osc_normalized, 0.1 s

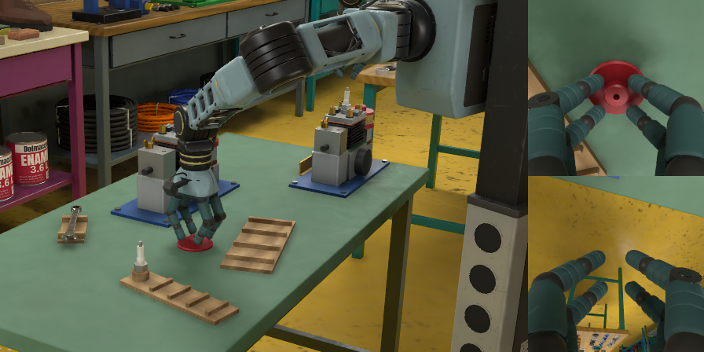R 548 -246 220, 16 -25 -95, 84 54 0, 19, tips 19 -18 131, 19 17 131, -19 17 131, -19 -17 131. L 312 459 26, 0 0 -100, 97 25 0, 22, tips 19 19 131, 19 -19 131, -19 -19 131, -19 19 131. Base. Camera -837 1414 648, 67 -67 -32, -69 -72 3

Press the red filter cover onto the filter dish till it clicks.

[0.000, 0.000, 0.000, 0.000, 0.000, 0.000, 0.67, 0.000, 0.000, 0.000, 0.000, 0.000, 0.000, 0.000, 0.000, 0.000, 0.000, 0.000, 0.000, 0.000, 0.000, 0.000, 0.000, 0.000, 0.000, 0.60, 0.000, 0.000, 0.000, 0.000, 0.000, 0.000, 0.000, 0.000, 0.000, 0.000, 0.000, 0.000, 0.000, 0.000, 0.000]
